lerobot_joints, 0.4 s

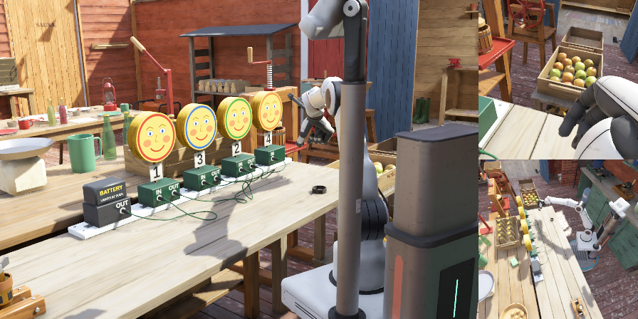R joints 26 28 76 -29 39 58, 776 -353 135, 44 14 -89, 29 -96 -1, 21, tips 24 37 155, 24 96 157, 9 61 105, -14 57 94, -30 55 84. Torso joints 353. Base. Camera -825 866 609, 84 -47 -26, -50 -87 -3
{"j1.pos": 26.2, "j2.pos": 27.5, "j3.pos": 76.3, "j4.pos": -28.7, "j5.pos": 39.3, "j6.pos": 57.6, "grip.pos": 15, "thumb_x.pos": 23.9, "thumb_y.pos": 37.0, "thumb_z.pos": 154.7, "index_x.pos": 23.8, "index_y.pos": 96.2, "index_z.pos": 156.7, "middle_x.pos": 8.7, "middle_y.pos": 61.5, "middle_z.pos": 104.9, "ring_x.pos": -13.8, "ring_y.pos": 56.8, "ring_z.pos": 94.0, "little_x.pos": -30.1, "little_y.pos": 55.2, "little_z.pos": 84.5, "t1.pos": 352.8, "forward.pos": 0.0, "left.pos": 0.0, "turn_left.pos": 0.0}

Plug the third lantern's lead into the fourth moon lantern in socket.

{"done": true}
